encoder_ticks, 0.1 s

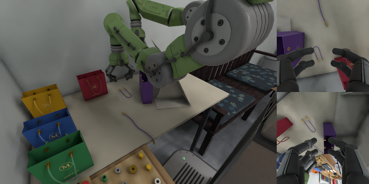R joints -16 18 52 32 135 148 -95, 527 -9 226, -26 17 -95, -57 -82 1, 29, tips 18 -23 146, 18 22 146, -18 23 146, -18 -22 146. L joints -7 -6 41 76 123 144 13, 482 151 158, -1 0 -100, 45 89 -1, 43, tips 18 30 131, 18 -29 130, -18 -29 131, -18 29 131. Torso joints 818. Base. Camera -17 477 509, 60 -54 -59, -67 -74 -2
1867,2255,2638,2407,3584,3729,972,29,18,-23,146,18,22,146,-18,23,146,-18,-22,146,1972,1975,2513,2910,3451,3683,2200,43,18,30,131,18,-29,130,-18,-29,131,-18,29,131,818,0,0,2048

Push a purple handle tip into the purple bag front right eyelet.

1856,2198,2681,2431,3573,3747,972,30,18,-23,146,18,23,147,-18,23,147,-18,-23,147,1984,2035,2444,2892,3500,3618,2277,43,18,30,131,18,-29,130,-18,-30,130,-18,29,131,818,0,0,2048
